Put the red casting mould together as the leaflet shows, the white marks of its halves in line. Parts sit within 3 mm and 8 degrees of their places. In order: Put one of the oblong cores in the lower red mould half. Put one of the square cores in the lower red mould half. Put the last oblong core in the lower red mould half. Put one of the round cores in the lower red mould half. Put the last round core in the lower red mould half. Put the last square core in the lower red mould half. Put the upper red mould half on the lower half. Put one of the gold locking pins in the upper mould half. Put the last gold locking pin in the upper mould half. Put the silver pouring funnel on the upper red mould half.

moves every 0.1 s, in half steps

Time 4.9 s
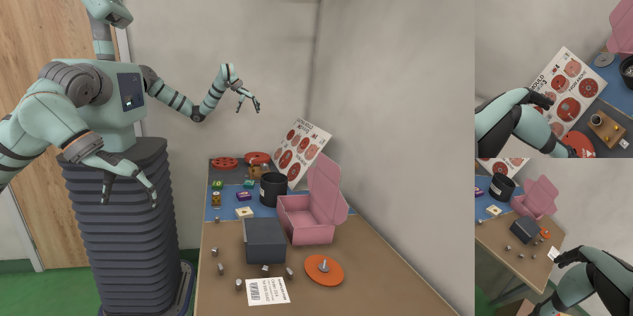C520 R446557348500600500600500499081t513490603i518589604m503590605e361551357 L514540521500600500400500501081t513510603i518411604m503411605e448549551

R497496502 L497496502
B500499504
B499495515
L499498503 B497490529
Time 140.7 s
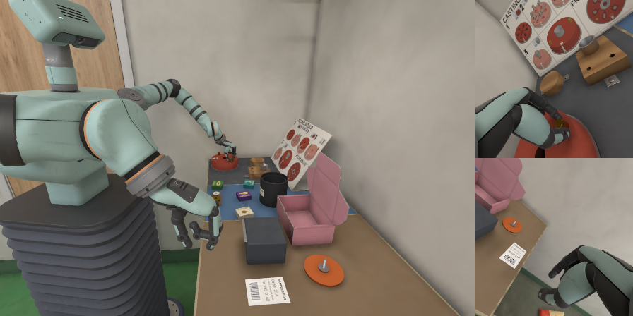C520 R486558318500600500599500489011t512523604i513556605m505537562e399504283 L493608536501600500414501448008t516476604i516449606m506462552e419515542

Lt498504500i498493499m500501504
Lt498502500m500502506
Li497497500m500502506
L498494501t498502500i498497500m500500505
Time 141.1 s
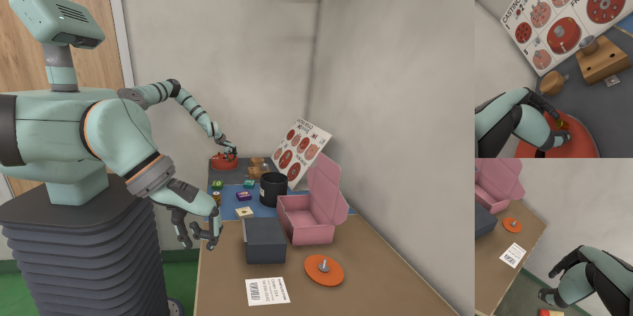C520 R486558318500600500599500489011t512523604i513556605m505537562e399504283 L493608536501600500414501448012t514479604i514443605m506464558e419515542

L499484498t499507500i499492500m500499504
L504474495t499513500i499487500m500499503
L525474488500504500500t499514500i499487500
L551480476500508500500
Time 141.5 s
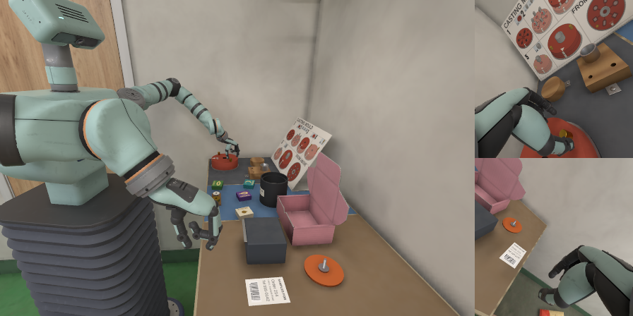C520 R485558318500600500599500489011t512523604i513556605m505537562e399504283 L496604535501600500414501449028t513489605i513432606m505464562e419514542

L573484466500512500500e554516481
L588484460500516500500i500498500
L593482457500518500500
L590484456502518499500
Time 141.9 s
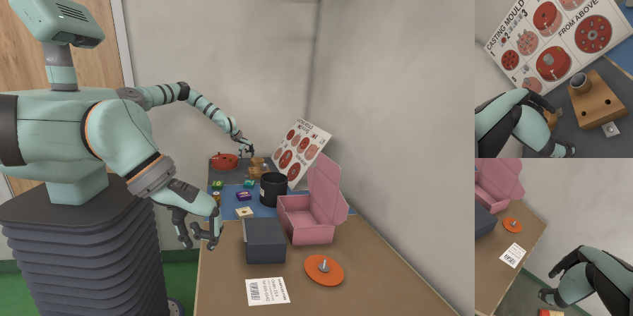C520 R486558318500600500599500489011t512523604i513556605m505537562e399504283 L517600525500600500408500461036t512494604i512428606m505463562e432518537

L583484460502516499500
L573484463500514500500
L561486470500512500500
L549488477502510499500
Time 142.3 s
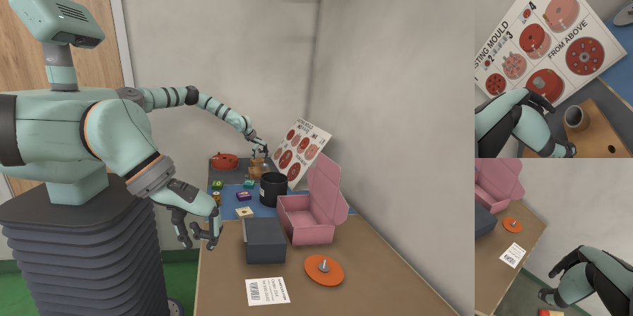C520 R486558318500600500599500489011t512523604i513556605m505537562e399504283 L533598518499600500404499471036t512494604i512427606m505463562e444523529

L534490483
L519494489e520502482
L507496496499500498500
hold
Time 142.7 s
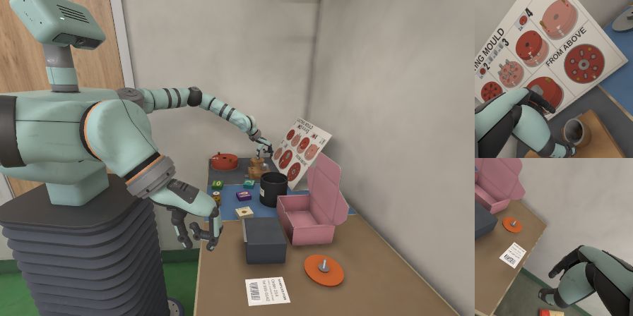C520 R486558318500600500599500489011t512523604i513556605m505537562e399504283 L537597516500600500404500472036t512494604i512427606m505463562e448523525

hold
hold
L498506501
L498518501
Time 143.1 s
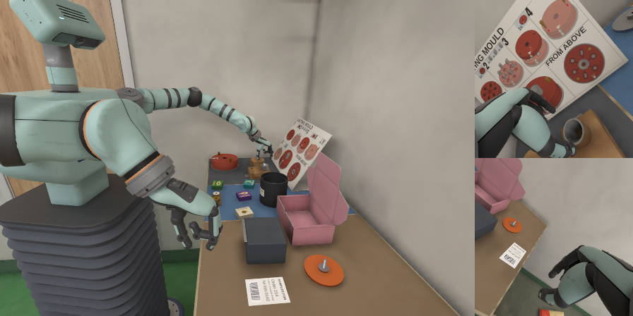C520 R485558318500600500599500489011t512523604i513556605m505537562e399504283 L537598516500600500404500472036t512494604i512427606m505463562e448524525

L497528499
L498536501
L497536499
L496530500t500497500i500502500
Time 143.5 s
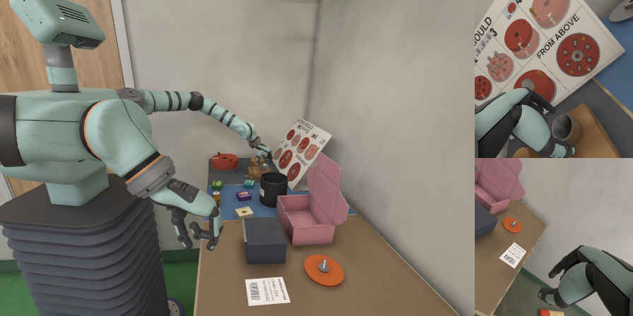C520 R486558318500600500599500489011t512523604i513556605m505537562e399504283 L537607516500600500404500472036t512494604i512427606m505463562e450528524

L497520499t500495500i500504500
L497512499t500495500
L498504501t500495500i500504500
Lt500496500i500504500
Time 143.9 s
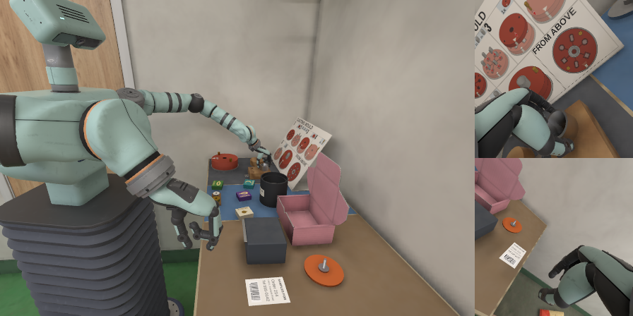C520 R486558318500600500599500489011t512523604i513556605m505537562e399504283 L537610516500600500404500472030t512490604i512431606m505463562e450531523

L497498499t500496500i500505500
Lt500496500i500505500
Lt500496500i500505500
Lt500501500i500501500
L497494499t501495499i501506499
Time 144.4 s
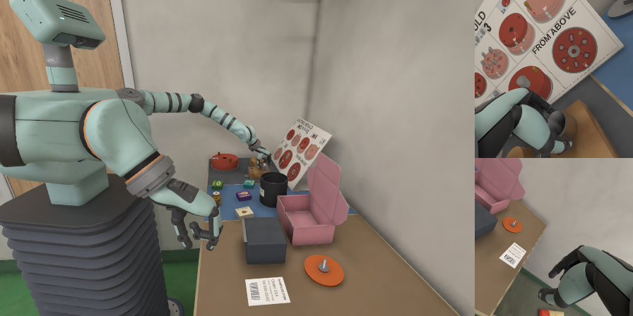C520 R486558318500600500599500489011t512523604i513556605m505537562e399504283 L537610516500600500404500472025t512487605i512436606m505463562e450531523

L497482499t501489498i502512497m500500498
L497466499t501484497i502516496m500500497
L491448505500496500500
L478436510500492500500t501484497m500500497
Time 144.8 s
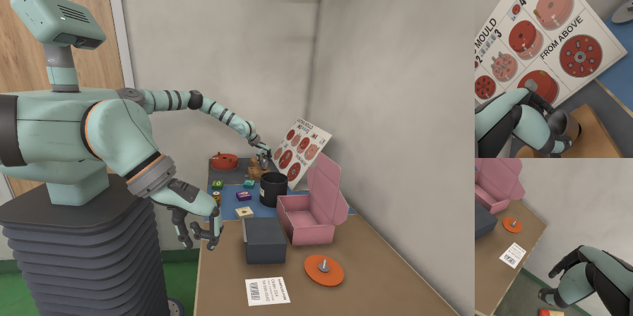C520 R486558318500600500599500489011t512523604i513556605m505537562e399504283 L536602517500600500405500470022t513486604i513438605m506463559e449527525

L453436527500486500500i501514497m500500497
L430446542500480500500
Re505502502 L416462550500476500500m500500497e439456542
L409478554501474502500e436460536
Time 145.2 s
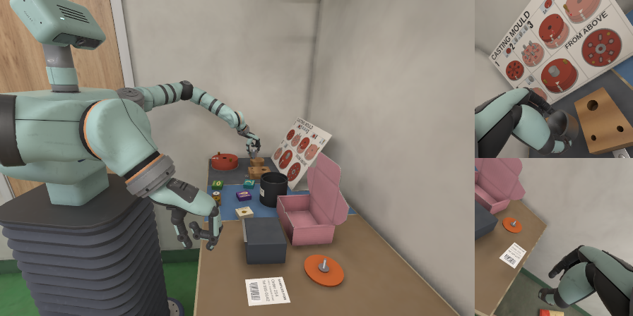C520 R485558318500600500599500489011t512523604i513556605m505537562e399504283 L521593526501600500410501456022t513486604i513438605m506463556e437517534

L405490556499474503500
L405494556498474501500m500500498
L405496556500474500500
L406498553501476502500
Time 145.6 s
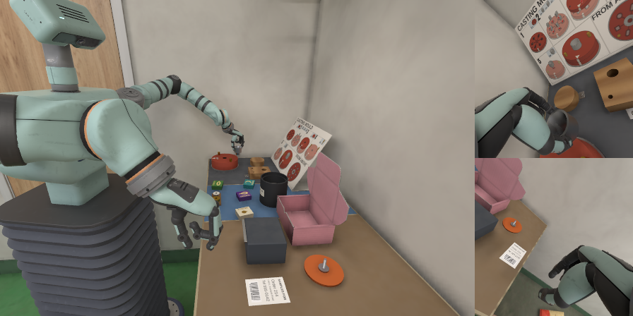C520 R486558318500600500599500489011t512523604i513556605m505537562e399504283 L503592537501600500419501441022t513486604i512438605m506463554e421511541

L413504549499476503500
L424510545498478501500m500499499
L444520534501486502500
L460528523501492502500
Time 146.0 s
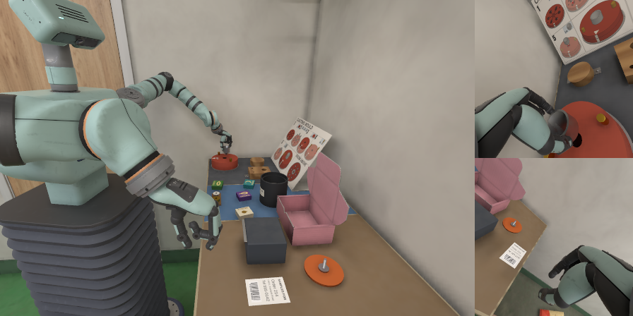C520 R485558318500600500599500489011t512523604i513556605m505537562e399504283 L486596547500600500430500429023t513486604i512438605m506462553e411507543

L476526511
L492520502500498500500
L497510499
hold
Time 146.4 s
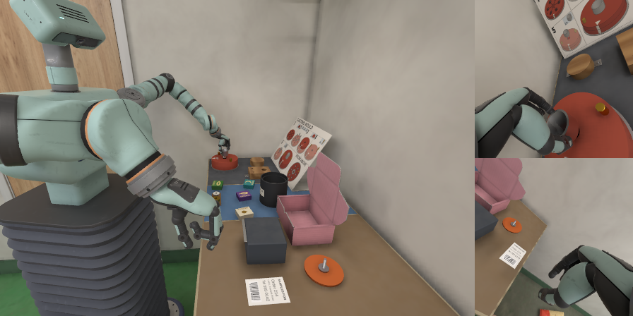C520 R486558318500600500599500489011t512523604i513556605m505537562e399504283 L484601548500600500431500428023t513486604i512438605m506462553e412508543

hold
hold
hold
hold
L497494499498500497500
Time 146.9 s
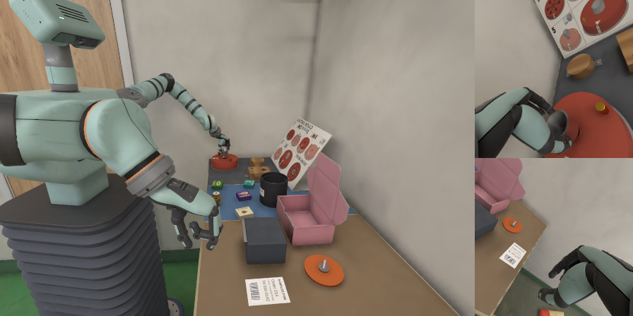C520 R486558318500600500599500489011t512523604i513556605m505537562e399504283 L484601548500600500431500428023t513486604i512438605m506462553e412508543

L497494499495500496500
L497498499
L497500499499500498500
L497502499
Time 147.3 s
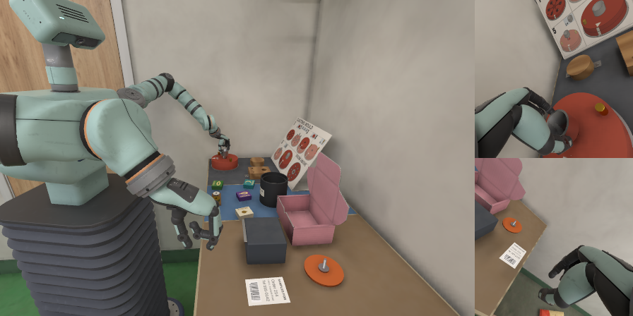C520 R486558318500600500599500489011t512523604i513556605m505537562e399504283 L484601548502600498431500428023t513486604i512438605m506462553e411508543

L497504499
L497506499
L497506499
L497506499
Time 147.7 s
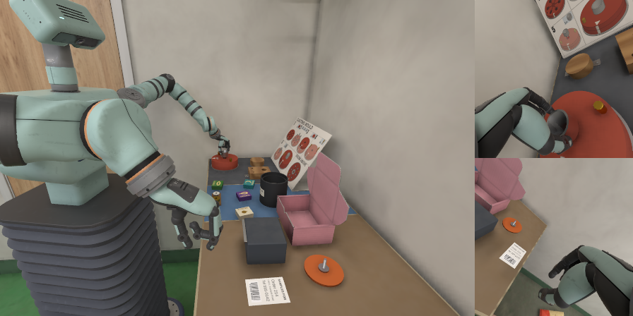C520 R486558318500600500599500489011t512523604i513556605m505537562e399504283 L484603548502600498430500428023t513485604i512438605m506462553e412509543

L497506499
L497506499
L497504499
L499502498
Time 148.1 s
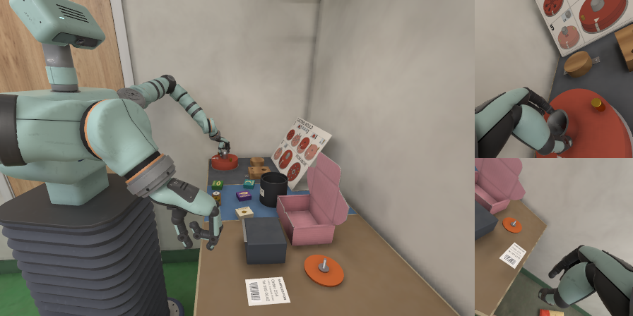C520 R486558318500600500599500489011t512523604i513556605m505537562e399504283 L484605548502600498431500428023t513485604i512438605m506462553e413510543

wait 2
Lt500488498i501511498
Lt500496500i500504500
Lt500501500i500499500
L497496499t500501500i500499500
Lt500502500i500498500
Lt500502500i500498500
Lt500506500i500494500m500500501
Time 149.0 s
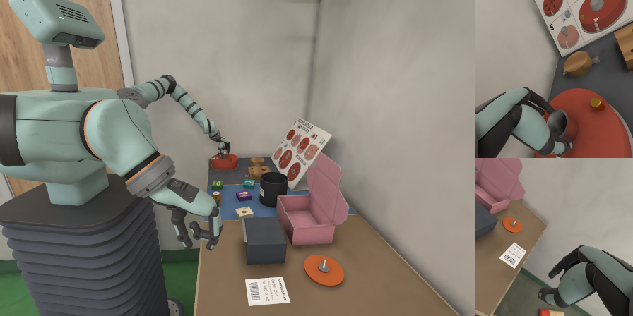C520 R486558318500600500599500489011t512523604i513556605m505537562e399504283 L484606548502600498431500428027t512488604i512434605m506462553e413510543

Lt500505500m500501505
Lm500502506
Li501498500m500501506
Lm500500505
